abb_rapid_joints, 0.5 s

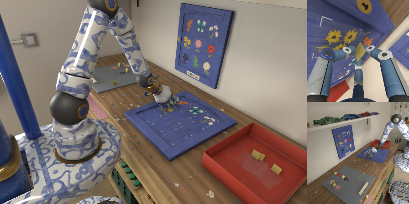R joints -31 30 -20 132 2 -24 14, 563 76 46, 70 1 -72, 72 1 70, 10, tips 0 -13 145, 10 8 146, -10 8 146. Torso joints 494. Base. Camera -36 -562 593, 51 68 -53, 81 -58 3
MoveAbsJ [-30.6,29.9,-20.4,132.1,2.4,-23.5,13.5], vmax, fine, tool0;
g_MoveTo 10.2;
Set_thumb [0.0,-13.3,145.0];
Set_index [10.0,8.0,146.3];
Set_middle [-10.3,8.5,145.6];
Set_torso [494.0];
Set_base [0.0,0.0,0.0];

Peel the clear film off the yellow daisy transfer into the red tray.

MoveAbsJ [-24.1,26.7,-16.3,131.6,-5.1,-17.7,14.8], vmax, fine, tool0;
g_MoveTo 45.1;
Set_thumb [0.0,-31.2,146.0];
Set_index [26.2,15.4,146.3];
Set_middle [-25.3,14.9,146.8];
Set_base [0.0,0.1,0.0];
